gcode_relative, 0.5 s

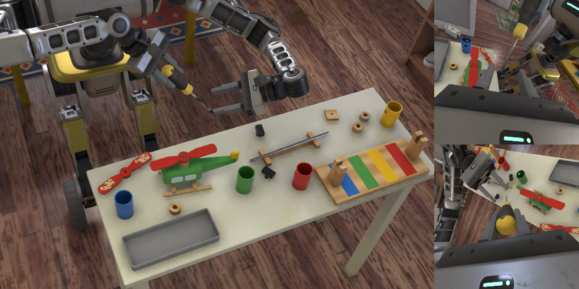R 328 128 326, 25 59 -77, 63 -70 -33, 33. L 365 236 238, -31 -88 -36, -95 25 20, 50. Base. Camera 1232 -174 1308, -55 27 -79, 36 93 7

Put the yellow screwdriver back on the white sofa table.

T1 G91 G1 X-15.1 Y-0.7 Z-12.6 A8.0 B-10.5 C13.2 S22.7
T2 G91 G1 X-21.7 Y-23.8 Z42.4 A-11.4 B7.0 C-2.9 S50.0
